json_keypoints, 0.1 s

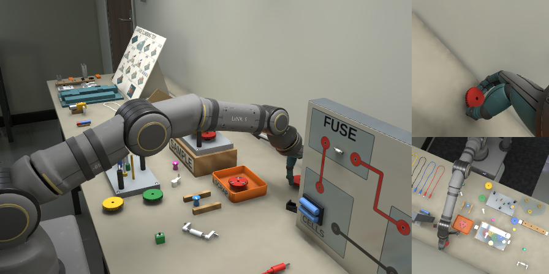R 736 73 821, 3 0 -100, 100 0 3, 41, tips 13 12 105, 18 66 105, 3 66 105. Base. Camera 151 -629 1321, 38 84 -40, 91 -41 -1
{"arm": {"points": [731.7, 73.2, 940.7, 704.9, 73.2, 819.8, 766.1, 73.4, 821.7], "thumb": [12.8, 12.0, 104.7], "index": [17.8, 65.7, 105.4], "middle": [3.5, 65.9, 105.3]}, "base": [0.0, 0.0, 0.000]}

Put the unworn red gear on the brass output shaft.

{"arm": {"points": [730.7, 73.3, 958.5, 711.4, 73.3, 837.9, 757.6, 73.5, 839.3], "thumb": [13.1, 22.5, 103.5], "index": [17.9, 57.8, 104.5], "middle": [3.5, 61.7, 104.5]}, "base": [0.0, 0.1, 0.000]}
